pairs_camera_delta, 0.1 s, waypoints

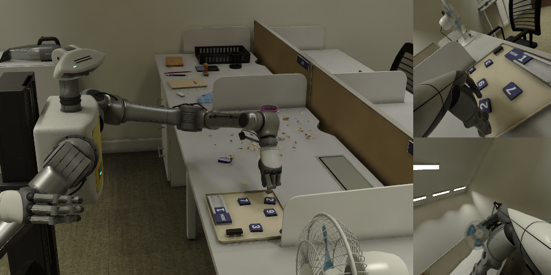R -290 134 1148, 91 3 42, 42 4 -91, 104, tips 9 -10 133, 25 112 135, 7 113 135, -11 113 131. L 205 179 1861, -1 91 40, -15 -40 90, 20, tips 16 -25 123, 17 -76 124, 7 -47 80, -10 -43 71. Base. Camera 920, 1 -92 -38

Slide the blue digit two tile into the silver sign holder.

R: position x=+0 y=+1 z=-1 rotation rx=+0.0 ry=+0.1 rz=+0.0 thumb thumb_x=+0 thumb_y=+0 thumb_z=+0 index index_x=+0 index_y=+0 index_z=+0 ring ring_x=+0 ring_y=+0 ring_z=+0 | L: position x=-1 y=+1 z=-1 rotation rx=-0.6 ry=-36.2 rz=-15.7 grip=+1 thumb thumb_x=+0 thumb_y=+0 thumb_z=+0 index index_x=+0 index_y=+0 index_z=+0 middle middle_x=+0 middle_y=+0 middle_z=-1 ring ring_x=+0 ring_y=+0 ring_z=-1 | base forward=+0 left=+0 turn_left=+0.0
